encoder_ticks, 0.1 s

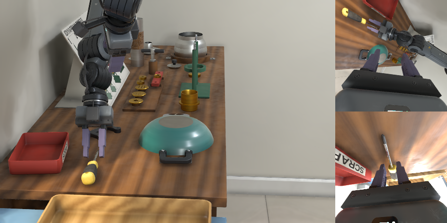R joints 35 -2 -108 32 -6 -2 59, 416 62 32, 27 47 -84, -87 50 0, 30. L joints 68 52 -106 99 -37 18 -59, 388 146 312, -15 -65 -74, -17 -73 67, 60. Torso joints 739. Base. Camera 904 1323 643, -46 -82 -35, -87 49 -1
2447,2022,819,2411,1976,2028,2720,30,2819,2643,845,3175,1622,2254,1373,60,739,0,0,2048

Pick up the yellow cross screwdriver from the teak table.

2421,1959,816,2279,1981,2089,2711,30,2819,2643,845,3175,1622,2254,1373,60,739,0,0,2048
